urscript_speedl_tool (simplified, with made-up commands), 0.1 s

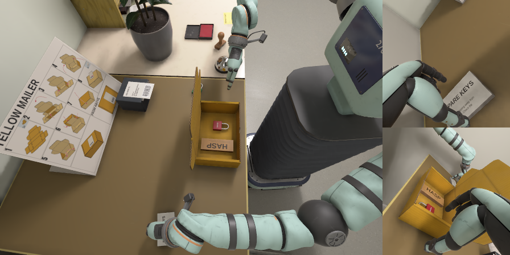R 109 549 451, -7 98 -19, -34 -20 -92, 40, tips 12 3 105, 12 75 105, 5 36 62. L -132 644 -32, 1 100 -7, 100 0 8, 47, tips 12 1 105, 13 -81 106, 5 -37 63. Base. Camera 680, -6 90 44, 100 7 0

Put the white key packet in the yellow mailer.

right: speedl(in_tool([0.000, 0.000, 0.000, 0.00, 0.00, 0.00]), a=5)
right: rq_move(128)
right: set_thumb([0.000, 0.000, 0.000])
right: set_index([0.000, 0.000, 0.000])
right: set_middle([0.000, 0.000, 0.000])
left: speedl(in_tool([0.012, -0.006, 0.063, 0.00, 0.00, 0.00]), a=5)
left: rq_move(118)
left: set_thumb([0.000, -0.014, 0.000])
left: set_index([0.000, 0.021, 0.005])
left: set_middle([0.000, 0.000, 0.000])
set_base([0.000, 0.000, 0.00])
